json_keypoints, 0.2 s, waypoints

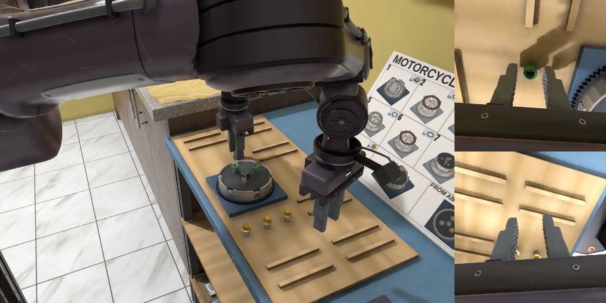R 513 -257 120, 0 0 -100, -94 -34 0, 29. L 517 120 35, 0 0 -100, 0 -100 0, 30. Base. Camera 178 -635 580, 32 77 -55, 91 -40 -4
{"right": {"points": [512.8, -257.9, 240.3, 536.1, -249.3, 120.4, 490.0, -265.7, 120.2]}, "left": {"points": [516.6, 120.1, 155.3, 516.5, 95.3, 35.3, 516.7, 145.3, 35.4]}, "base": [0.0, 0.0, 0.000]}

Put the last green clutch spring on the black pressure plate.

{"right": {"points": [512.8, -257.8, 240.3, 536.0, -249.1, 120.4, 490.0, -265.6, 120.3]}, "left": {"points": [516.9, 120.8, 155.2, 517.0, 104.9, 35.2, 517.1, 136.9, 35.2]}, "base": [-0.1, 0.0, 0.000]}
